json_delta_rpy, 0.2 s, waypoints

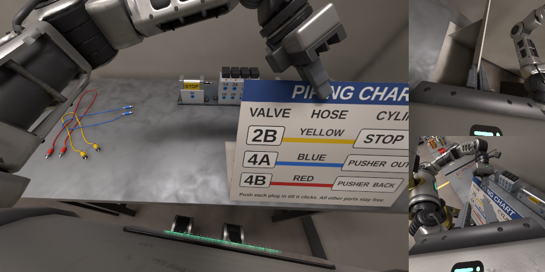R 255 -335 402, 30 83 -47, 94 -34 0, 28. L 359 -171 250, -30 -70 -64, -86 -9 50, 3. Base. Head 8 53. Camera 113 11 402, 59 8 -80, 14 -99 0

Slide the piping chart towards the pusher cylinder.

{"right": {"position": {"x": 0.0, "y": -0.3, "z": 0.0}, "rotation": {"roll": 0.1, "pitch": 0.0, "yaw": 0.0}}, "left": {"position": {"x": -3.3, "y": -44.3, "z": 0.0}, "rotation": {"roll": -0.2, "pitch": 0.0, "yaw": 0.1}, "grip": 0.00}, "base": {"forward": -0.1, "left": 0.0, "turn_left": 0.0}}
